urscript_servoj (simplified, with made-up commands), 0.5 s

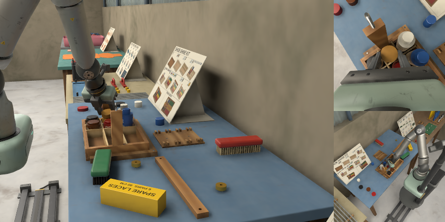R joints 39 33 58 143 15 -6 -66, 401 177 77, 29 49 -82, 86 -50 0, 48. Torso joints 517. Base. Camera 286 -1065 441, 26 92 -28, 96 -27 0
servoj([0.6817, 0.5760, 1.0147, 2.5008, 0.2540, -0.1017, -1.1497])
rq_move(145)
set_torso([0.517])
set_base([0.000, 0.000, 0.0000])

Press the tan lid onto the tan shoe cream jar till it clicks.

servoj([0.6329, 0.5610, 0.9820, 2.4858, 0.2694, -0.0894, -1.1420])
rq_move(168)
